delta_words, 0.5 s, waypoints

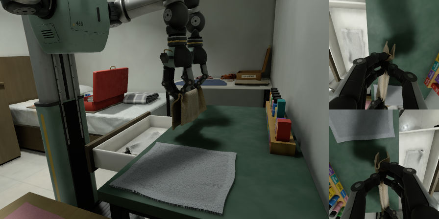R 41 123 667, 0 100 0, -90 0 43, 2, tips 0 -6 143, 23 3 144, 0 14 147, -23 4 144. L 115 123 820, -1 100 0, 91 1 -42, 1, tips 0 6 143, 23 -2 144, 0 -13 148, -23 -5 145. Base. Camera 1121, -1 25 97, 100 5 0

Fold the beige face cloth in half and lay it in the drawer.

R left 28 down 1 away 27 ccw 1 close 2t500508496i500500500m500488496r500498499 L left 28 down 2 away 27 tipaway 0 close 1t500490495i500500499m500511496r500503498 B500500500
